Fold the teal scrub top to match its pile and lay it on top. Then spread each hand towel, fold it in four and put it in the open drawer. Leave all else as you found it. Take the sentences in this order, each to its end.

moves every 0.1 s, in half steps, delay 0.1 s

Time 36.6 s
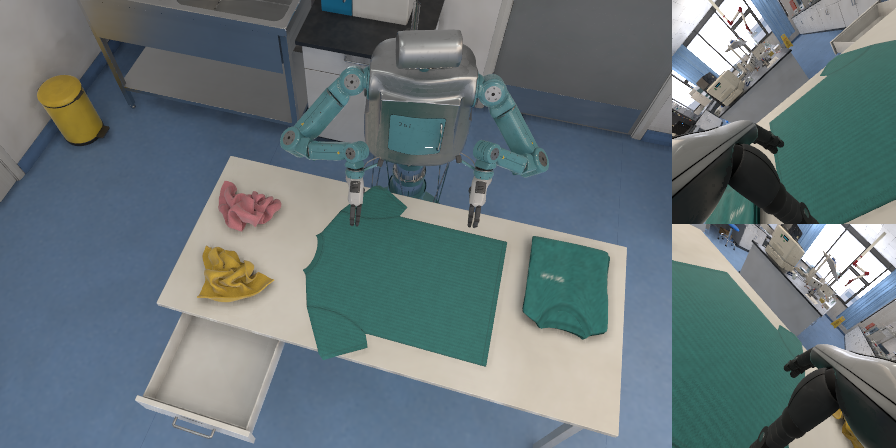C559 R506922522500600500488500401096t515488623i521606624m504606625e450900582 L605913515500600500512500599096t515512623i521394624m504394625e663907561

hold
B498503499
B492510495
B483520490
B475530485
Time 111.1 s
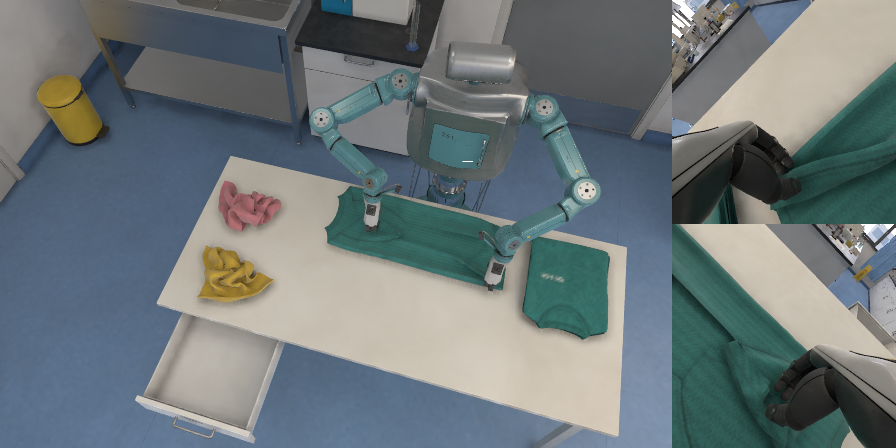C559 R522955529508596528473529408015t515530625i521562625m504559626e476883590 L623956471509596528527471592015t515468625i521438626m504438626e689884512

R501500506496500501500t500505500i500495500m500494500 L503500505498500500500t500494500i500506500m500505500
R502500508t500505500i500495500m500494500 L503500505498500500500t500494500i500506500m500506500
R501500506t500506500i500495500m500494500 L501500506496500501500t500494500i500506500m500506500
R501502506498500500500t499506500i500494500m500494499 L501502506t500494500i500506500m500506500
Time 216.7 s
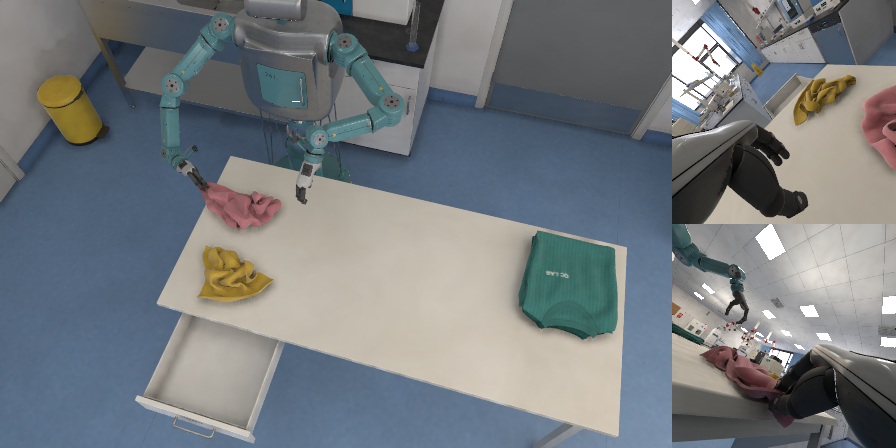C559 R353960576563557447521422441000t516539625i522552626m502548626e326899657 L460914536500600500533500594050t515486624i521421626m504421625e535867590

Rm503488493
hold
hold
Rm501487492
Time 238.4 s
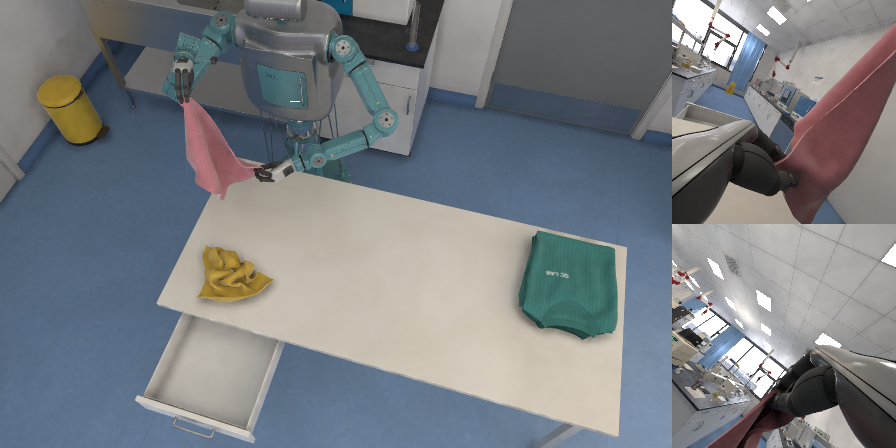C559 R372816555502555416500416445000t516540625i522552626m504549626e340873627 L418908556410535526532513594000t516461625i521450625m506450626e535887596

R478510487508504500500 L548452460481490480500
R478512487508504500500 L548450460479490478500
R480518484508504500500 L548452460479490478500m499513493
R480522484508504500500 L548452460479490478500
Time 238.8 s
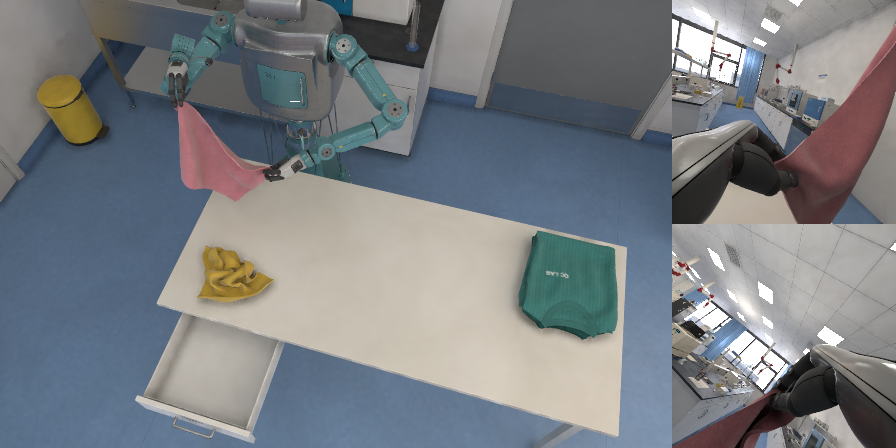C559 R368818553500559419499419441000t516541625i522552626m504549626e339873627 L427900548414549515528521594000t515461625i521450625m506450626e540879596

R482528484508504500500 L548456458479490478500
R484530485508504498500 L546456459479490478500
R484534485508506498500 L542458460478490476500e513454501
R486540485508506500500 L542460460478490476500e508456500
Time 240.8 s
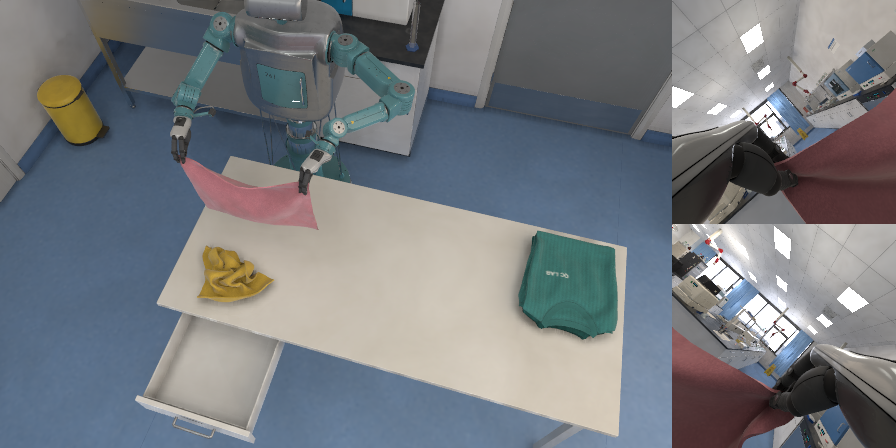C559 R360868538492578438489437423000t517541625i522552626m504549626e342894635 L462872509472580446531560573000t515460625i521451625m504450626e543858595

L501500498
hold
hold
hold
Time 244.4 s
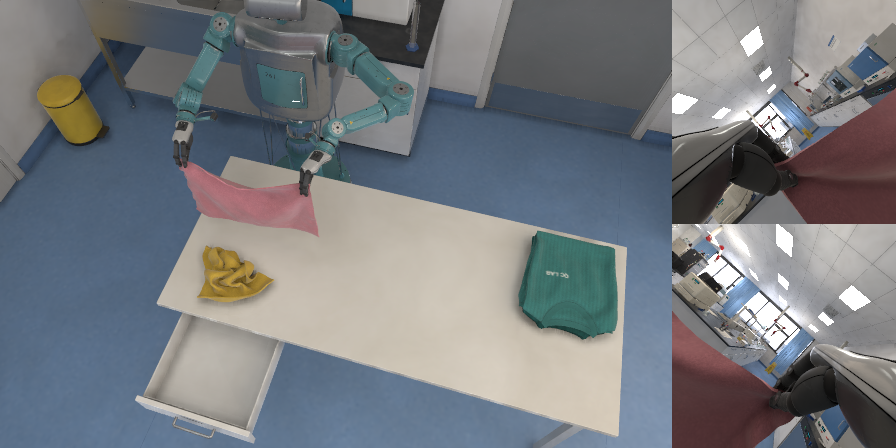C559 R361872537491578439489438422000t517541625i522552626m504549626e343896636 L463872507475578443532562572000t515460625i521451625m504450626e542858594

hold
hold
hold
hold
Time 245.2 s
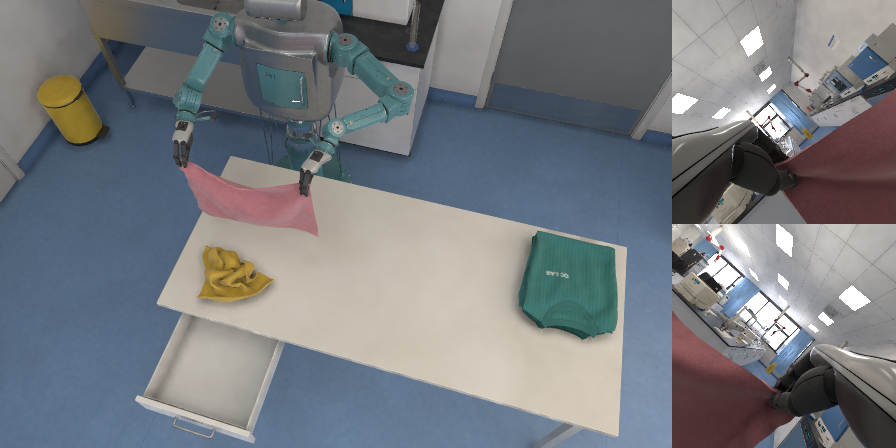C559 R361872537491578439489438422000t517541625i522552626m504549626e343896636 L463872507475578443532562572000t515460625i521451625m504450626e542858594

hold
hold
hold
hold
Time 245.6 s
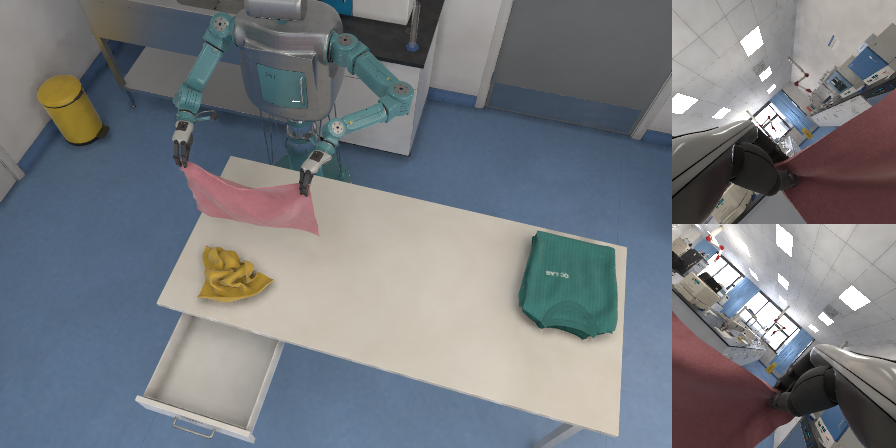C559 R361872537491578439489438422000t517541625i522552626m504549626e343896636 L463872507475578443532562572000t515460625i521451625m504450626e542858594

hold
hold
hold
R493516477 L495516477
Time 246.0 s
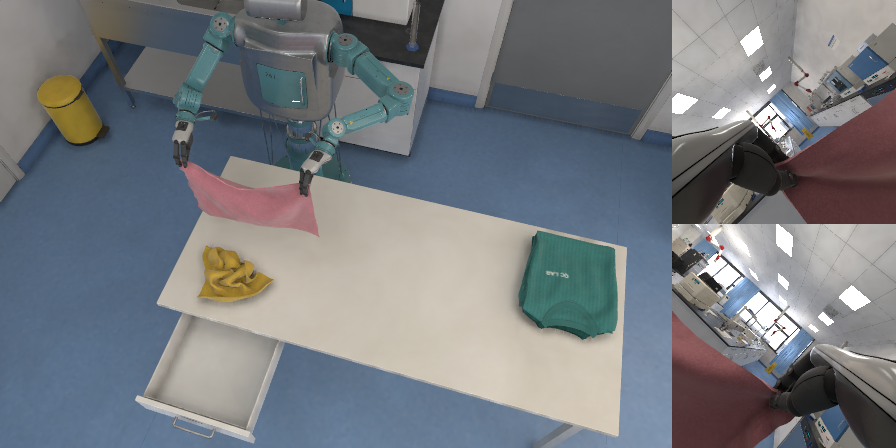C559 R361872537491578439489438422000t517541625i522552626m504549626e343896636 L463872507475578443532562572000t515460625i521451625m504450626e542858594

R486532456 L490532455e470504478
R485540452 L487542452
R487538462 L489538461
R492538473 L494536473
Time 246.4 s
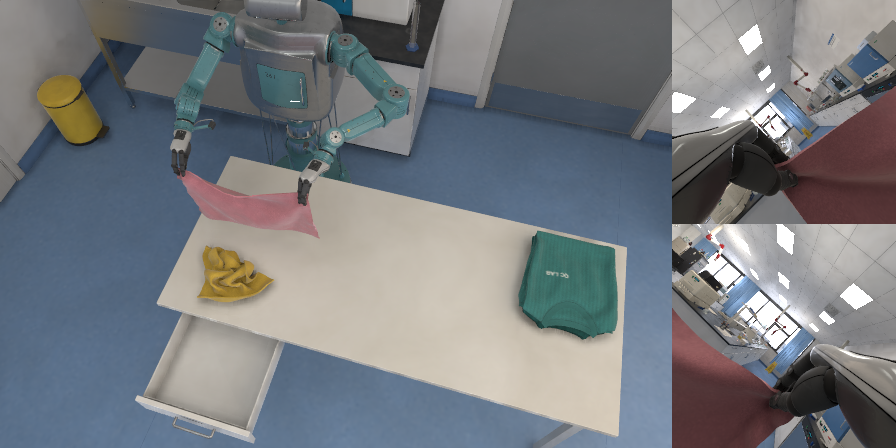C559 R358878529491579439489438422000t517541625i522552626m504549626e345896634 L461878499475579444532562572000t515460625i521451625m504450626e537860590

R494538481 L496536481
R495538487 L497538486500500500500
R497538495 L499538494
R501538506 L503538505
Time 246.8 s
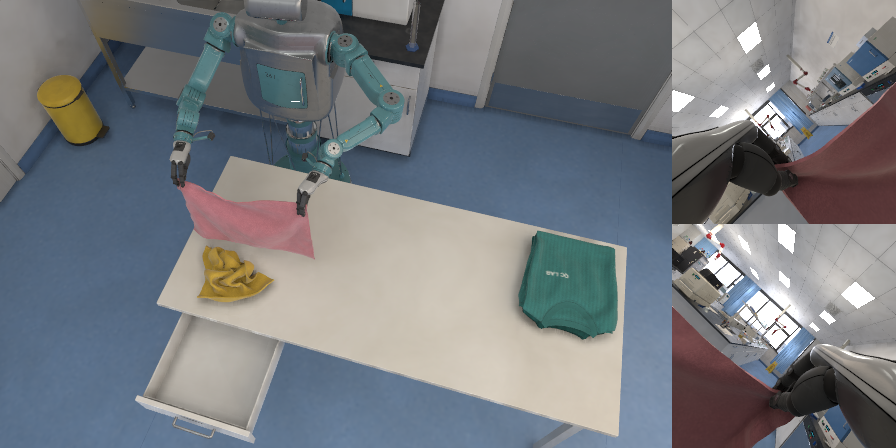C559 R357886525491579439489438422000t517541625i522552626m504549626e346899636 L460886495475579444532562572000t515460625i521451625m504450626e534864589

R504538518498500500500 L506536517498500500500
R509536531496500501500 L509536531496500501500
R512536542 L512536542496500501500
R513536546498500499500e492536545 L515536546497500503500
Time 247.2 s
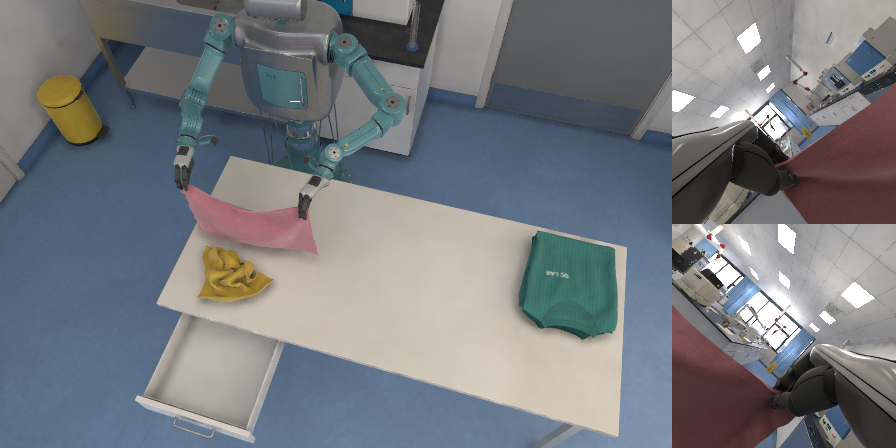C559 R358894530491577437489437423000t517541625i522552626m504549626e346906642 L461894500474578442532563571000t515460625i521451625m504450626e538870593

R513538546498500499500 L513538546
R512540544498500500500 L512540544498500500500
R514540542498500500500 L512540542498500500500
R511540540 L514540542
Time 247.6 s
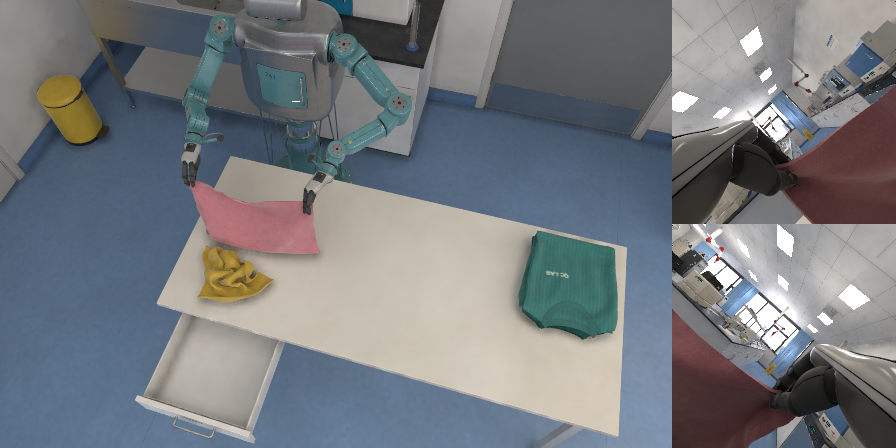C559 R361902540491576436489435425000t517541625i522552626m504549626e346914652 L464902510474576441531565570000t515460625i521451625m504450626e544876598

R511542540 L512542542
R512542542498500500500 L511542540498500500500e520512524
R514542542 L511544540
R514542542 L514544542
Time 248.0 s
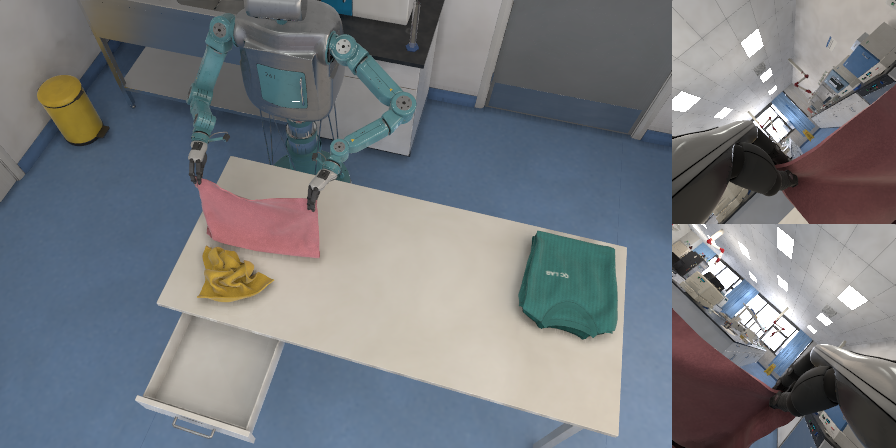C559 R363909547491576435489435425000t517541625i522552626m504549626e347918659 L466909517473576440531565569000t515460625i521451625m504450626e547878602

R512544542 L512544544
R512544542 L512542542498500500500
R512544544498500500500 L512542542
R512542542 L512544542
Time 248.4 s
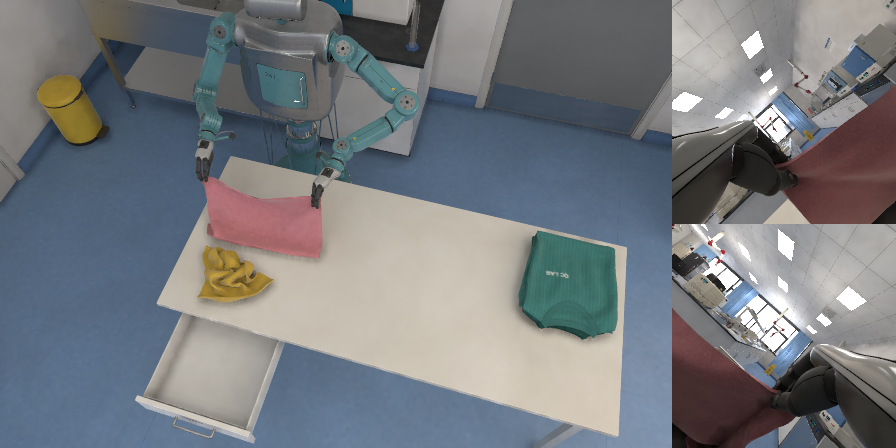C559 R366918556491575435489434425000t517541625i522552626m504549626e349923670 L469918526473575440531566568000t515460625i521451625m504450626e551882608

R512542542e512516553 L514542542
R512542542e514514550 L512542542498500500500
R512542542498500500500e518514553 L512542544
R514540542e523512554 L512542544
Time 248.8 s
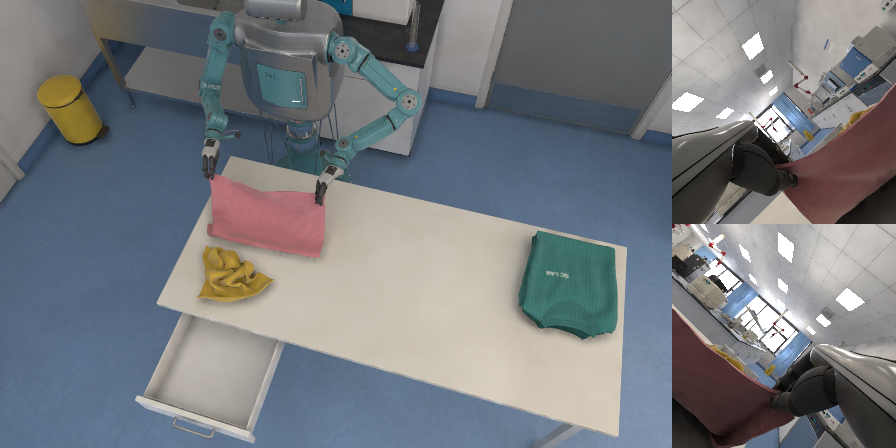C559 R368928566491575434490433426000t517541625i522552626m504549626e353928685 L472928536473574439530567568000t515460625i521451625m504450626e554885614

R514542544498502500500e527510555 L514542542498500500500
R512542544498502500500e530508557 L514542542
R512544544498500500500e534506558 L514542544498500500500
R512544544498500500500 L513544546498500500500
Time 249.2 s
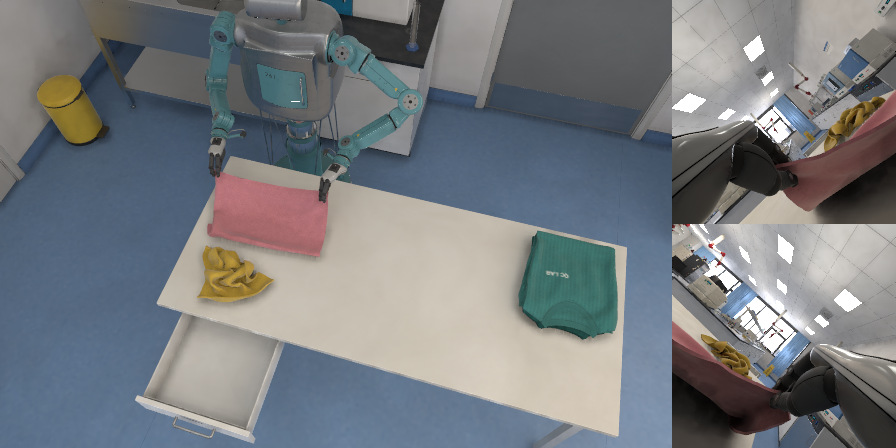C559 R371937576490573433489432428000t517541625i522552626m504549626e359930696 L475937545472573438530568567000t515460625i521451625m504450626e556887618

R512544544498500500500 L513544546499500502500
R514542544498500500500 L512542544499500502500
R512540544498500500500 L512540542498500500500
R512538542498500500500 L512538542498500500500e500510510
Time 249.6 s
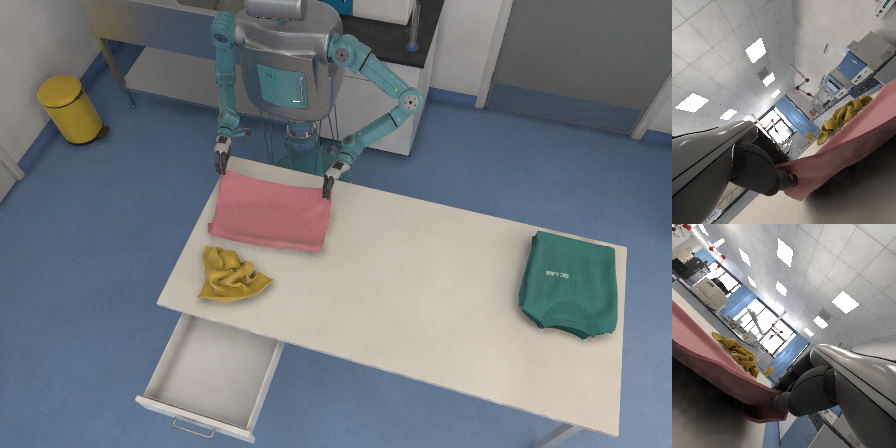C559 R374946585490572431490431429000t517541625i522552626m504549626e369930708 L477946555471572437529569566000t515460625i521451625m504450626e557890622

R511536540498500500500 L512536542498500500500
R511534539498502500500 L511532539496500501500
R511530539498502500500 L511532539
R513526538498500500500 L510528537
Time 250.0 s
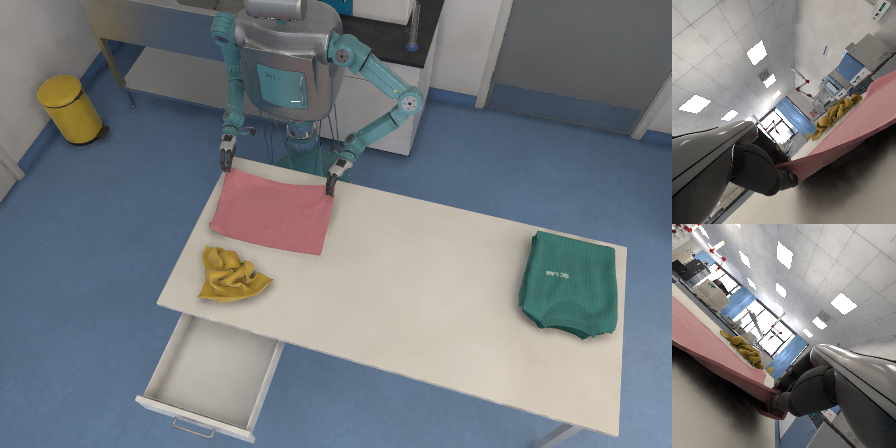C559 R376953593490571430490430430000t517541625i522552626m504549626e382928716 L480953564471571435529571564000t515460625i521451625m504450626e557893625

R510524535 L510522535
R509520531 L509518531
R509516529 L509518529
R506510519 L506510517
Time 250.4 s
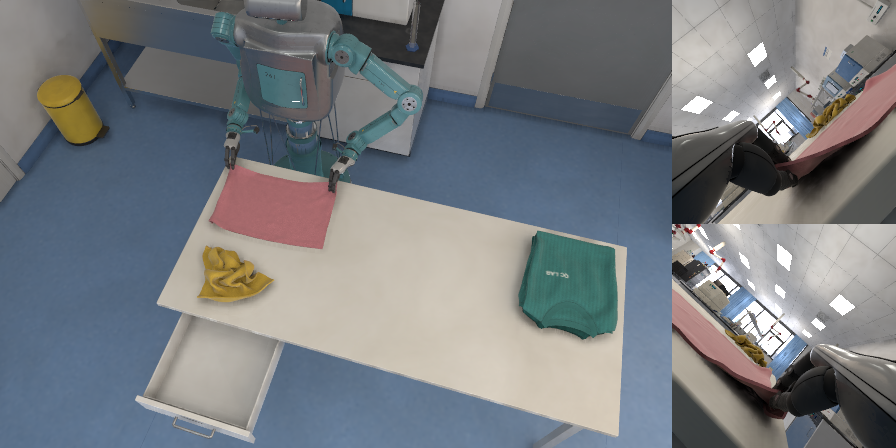C559 R378958601490571430490429430000t517541625i522552626m504549626e392925721 L482958571471571435529571564000t515460625i521451625m504450626e557894627

hold
hold
hold
L500500500
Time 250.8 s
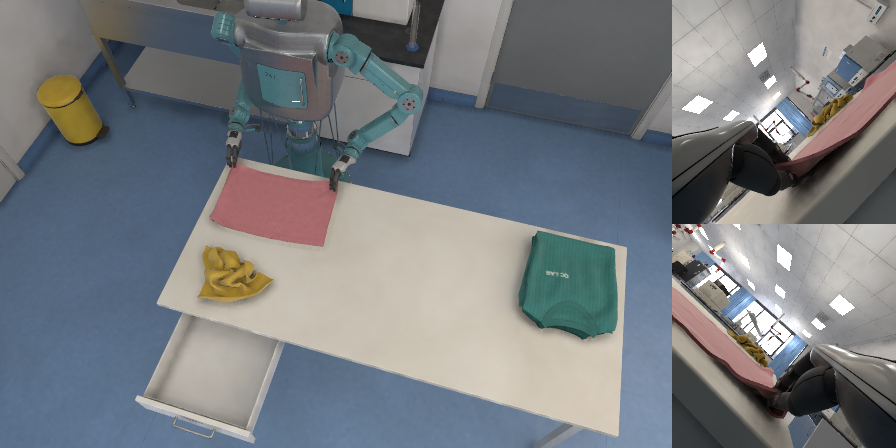C559 R379959602490571430490429430000t517541625i522552626m504549626e394924722 L482959572471571435529571564000t515460625i521451625m504450626e557894628

hold
hold
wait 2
R499500502t503536481 L500500502m501512493
R499500504t501523489i498486494m501497496 L501498506t503477489i498512494m500503496
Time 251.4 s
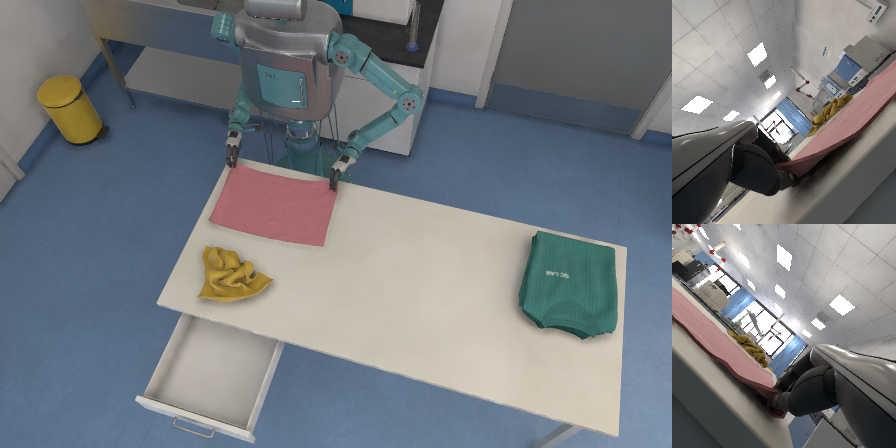C559 R379959602490571430490429430000t517541625i522552626m504549626e394924722 L482959572471571435529571564000t515460625i521451625m503450626e557894628

R502500508t499493499i499513501m500520502 L502498508t501506499i500484502m501481501
R504498509t499472500i499526500m500530500 L502498508t501529500i501470501m501468502
R504496509502500500500t498464500i498530500m500534500 L504498509502500500500t503535500i503469500m501467500
R505496511504500499500t499464498i499523498m500521498 L505496511504500499500i502478499
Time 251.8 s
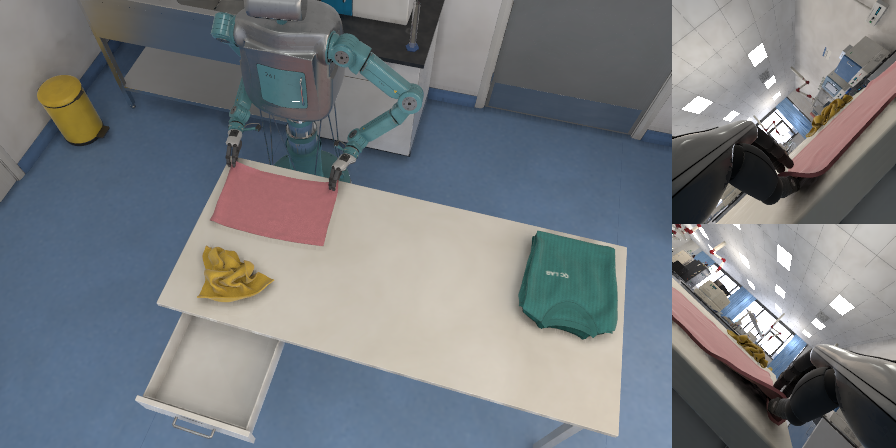C559 R380957604490570430490429430034t516526625i522575627m504576627e394924723 L483957574471570435529571564037t515476624i521425627m503422627e558893628

R504502518506500499500t499469497i499512498m500511498 L504502518505500497500t500522500i501488499
R505504521506500499500t499469497i500505499m500504499 L505504523505500497500t499522499i500494499
R508506525506500499500t499471497i500502500 L506504527505500497500t499523499
R509508529508500500500t500472497 L507504531508500498500t499523499
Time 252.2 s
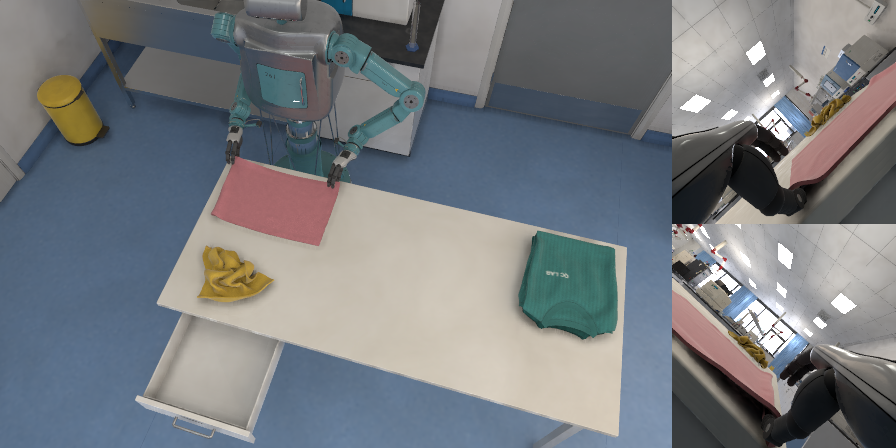C559 R381956607491572432490431428059t514513623i521587625m504587625e391922727 L484956577472573437530569566057t516485623i521413625m504413625e559891629

R507508529510500500500t501473497 L507504531510500498500t499522499
R507508529512500499500 L509504531509500496500t500521498
R506506527512502499500t502477497 L506502527509502494500t500521498
R506492519508500498500t501496500 L504490519509500496500t500500501
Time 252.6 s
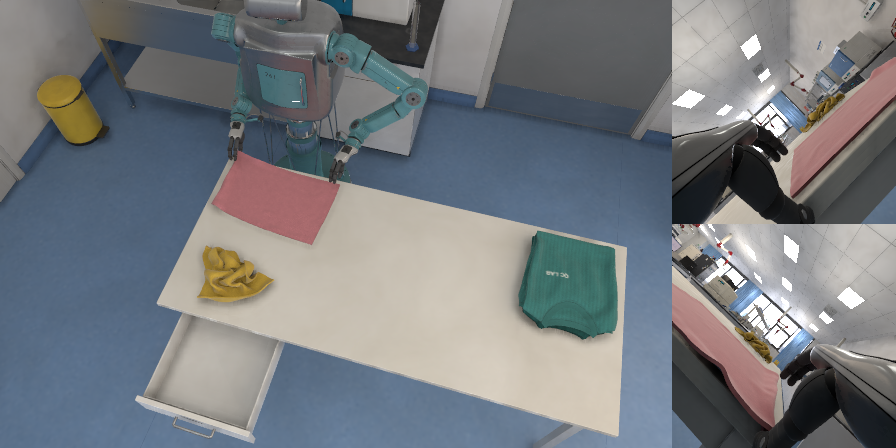C559 R382957613491577437489436424080t515492621i521587625m504587625e387920731 L485956583474576441531565570076t515504623i521413625m504413625e561889630

R505482513510500498500t500514503 L504484516511500495500t500489502
R504476509512500497500t499518503 L501478512513500495500t500487502
R503470503516500498500t499513502 L499470502515500493500
R501466496518500498500 L499466496515500493500t500496500
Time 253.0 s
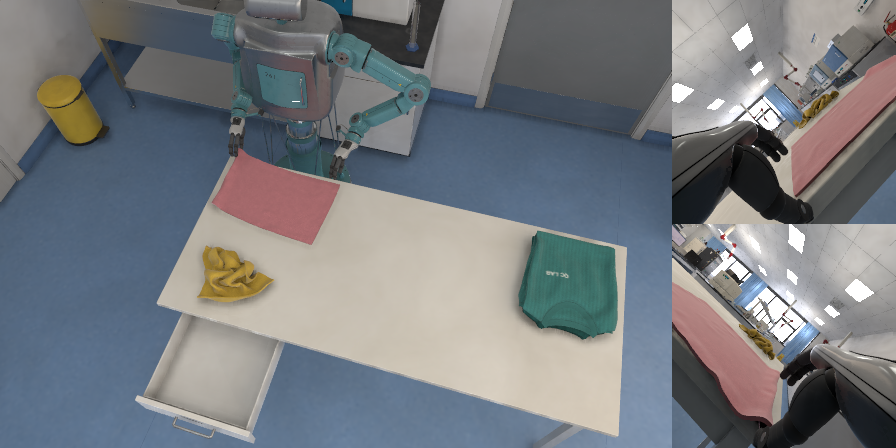C559 R383952616492583444488444418067t515505624i521587625m504587625e375919733 L486952586477583449534556576067t515495624i521413625m504413625e564882630

R500464490518500498500 L496464491515500494500
R499462488516500496500 L495462487515500494500
R499466486514500497500 L494466485513500495500
R497474486512500499500 L495474487511500495500
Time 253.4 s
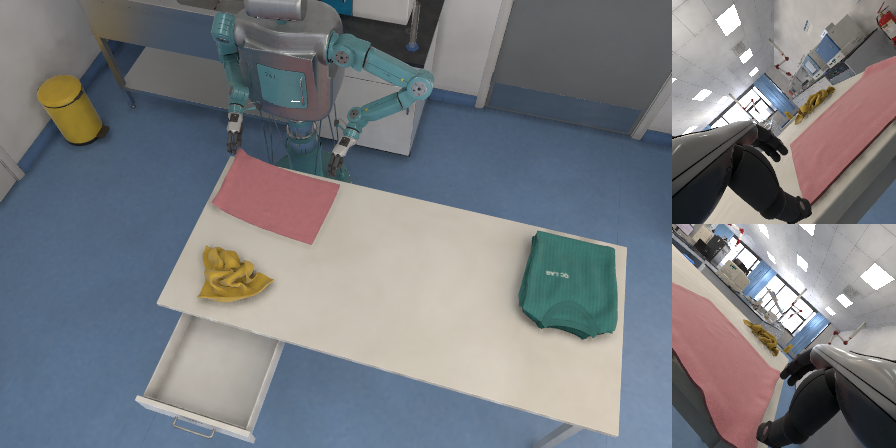C559 R383945614493589455487454412066t515506624i521587625m504587625e366922726 L485945584481589458536546581066t515493624i521413625m504413625e565875628

R498486492508498500500 L497486495507500496500
hold
R500500500
hold
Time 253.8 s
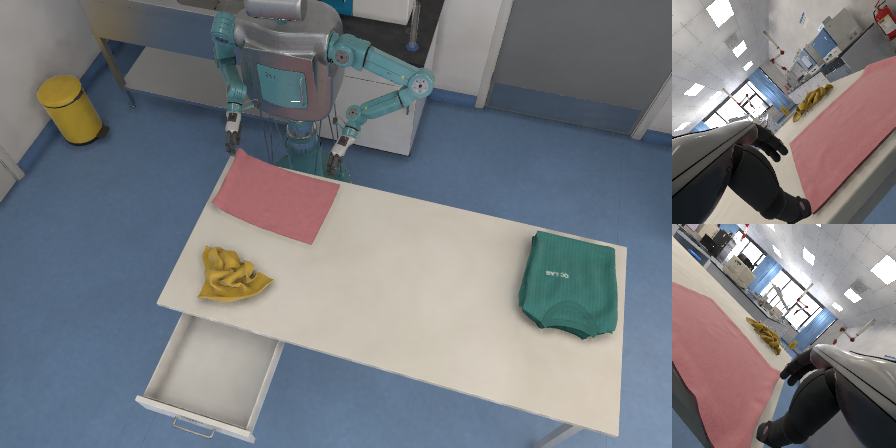C559 R383943613494590458488457410066t515506624i521587625m504587625e363923722 L485943583483591461537542583066t515493624i521413625m504413625e566873628

hold
Re487500495
Re462496486
Re446492478
Re440488473
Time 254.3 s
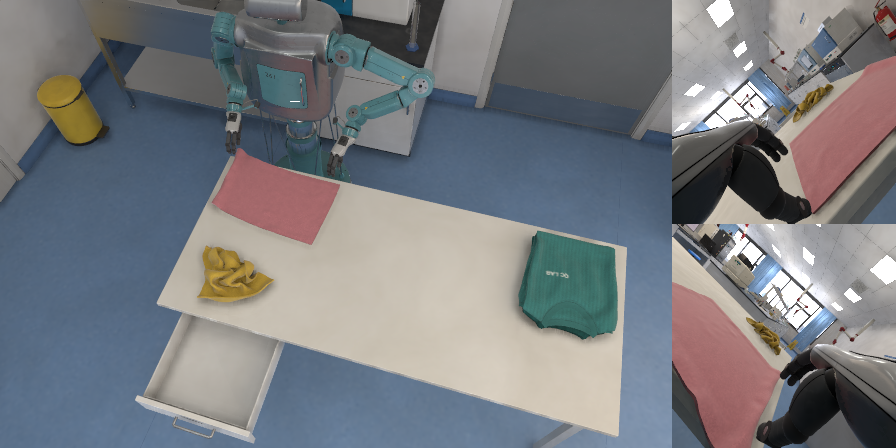C559 R383943613494590458488457410066t515506624i521587625m504587625e357922720 L485943583483590461537543583066t515493624i521413625m504413625e566873628

R501504506498500500500e454486488 L500512500498500500500
R505512521494500499500e484482520 L500536500495500503500
R509518531490500500500e509480547 L500554500493500504500
R512520532488500501500e522480552 L500556500493500504500
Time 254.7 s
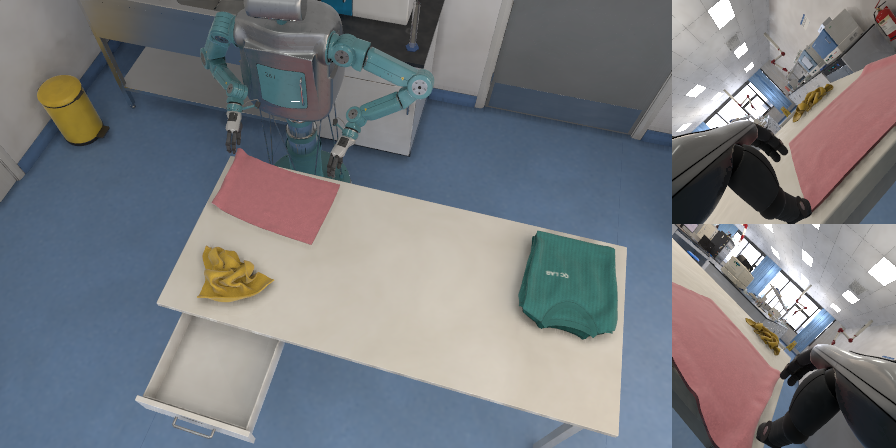C559 R383944614494590456487455411066t515506624i521587625m504587625e351920720 L485946583482590460536544582066t515493624i521413625m504413625e565876628

R508520527486500503500e528482549 L500552500493500504500
R505522521486500503500e528484543 L500546500491500504500
R504522516486500501500e530488534 L500540502491500504500
R503524512486502501500 L500534502491500504500
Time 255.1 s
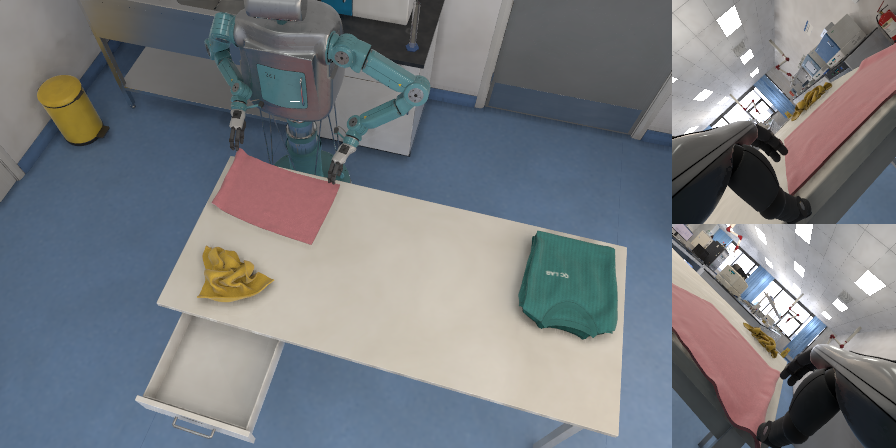C559 R385948620492585448488447416066t515506624i521587625m504587625e357916730 L485957583479586454535550579066t515493624i521413625m504413625e562885629

R502528508486500503500 L502532501493500504500e487524499
R501532506486500503500e537496518 L502528500
R499532506486500501500e522500507 L500520498498500500500
R499530504484500502500e513504501 L500516500498500500500
